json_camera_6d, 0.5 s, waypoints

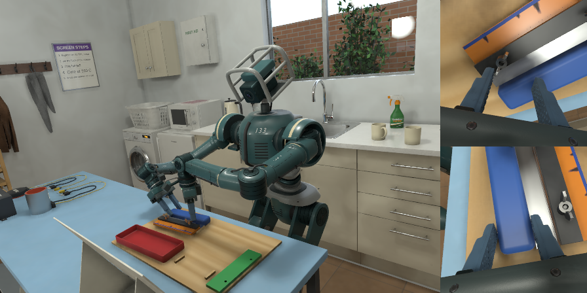R -193 269 1296, 61 77 -17, -56 27 -78, 45. L -108 260 1186, 11 96 24, -20 -22 95, 50. Base. Camera 599, -11 -96 -25
{"right": {"position": [-0.193, 0.269, 1.296], "rotation": [0.562, -0.572, -0.598, -0.557, 0.272, -0.784], "gripper": 0.045}, "left": {"position": [-0.108, 0.260, 1.186], "rotation": [-0.973, 0.156, -0.173, -0.204, -0.216, 0.955], "gripper": 0.050}, "base": [0.000, 0.000, 0.000]}

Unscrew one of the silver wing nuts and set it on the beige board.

{"right": {"position": [-0.192, 0.273, 1.298], "rotation": [0.564, -0.564, -0.603, -0.557, 0.279, -0.782], "gripper": 0.031}, "left": {"position": [-0.120, 0.268, 1.166], "rotation": [-0.972, 0.161, -0.172, -0.205, -0.214, 0.955], "gripper": 0.050}, "base": [0.000, 0.000, 0.000]}
